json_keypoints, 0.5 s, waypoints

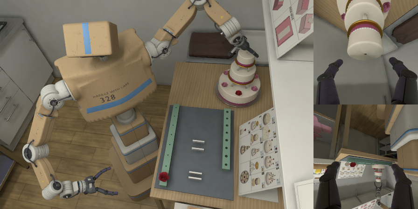R 314 -239 68, 11 86 -50, -99 13 0, 126, tips 0 -74 146, 0 74 147. L 162 749 369, -6 63 -77, -100 -9 0, 116, tips 0 67 146, 0 -66 146. Base. Camera 863 -104 1322, -55 20 -81, 48 87 -11
{"right": {"points": [300.6, -342.3, 128.3, 386.3, -248.4, 68.5, 241.4, -230.0, 68.1], "thumb": [0.0, -74.4, 146.1], "index": [0.0, 73.7, 146.7]}, "left": {"points": [169.3, 673.2, 461.3, 94.0, 743.0, 369.2, 229.4, 755.7, 368.6], "thumb": [0.0, 66.7, 145.5], "index": [0.0, -65.9, 146.4]}, "base": [0.0, 0.0, 0.000]}

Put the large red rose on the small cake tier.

{"right": {"points": [300.7, -342.5, 128.1, 386.5, -248.6, 68.3, 241.5, -230.2, 68.0], "index": [0.0, 73.6, 146.8]}, "left": {"points": [166.5, 668.0, 475.3, 103.7, 738.9, 383.2, 214.0, 749.3, 382.6], "thumb": [0.0, 52.7, 145.5], "index": [0.0, -52.9, 146.4]}, "base": [0.3, -0.2, -0.001]}
